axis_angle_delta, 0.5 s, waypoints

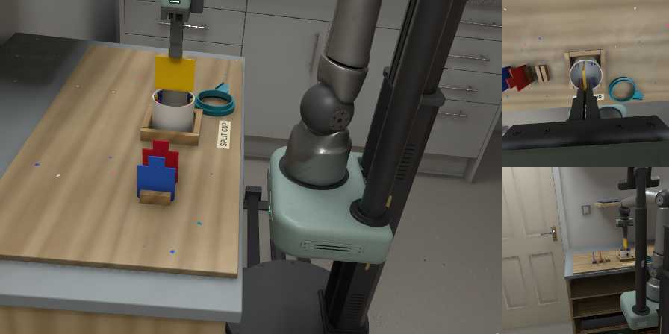R 362 96 183, 0 0 -100, 1 -100 0, 2. Camera 267 1041 569, -6 -83 -55, -99 0 12

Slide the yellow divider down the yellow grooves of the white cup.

position: 0.0 -0.1 -2.7; rotation: -0.99 -0.10 -0.12 0.2; gripper: 0.0
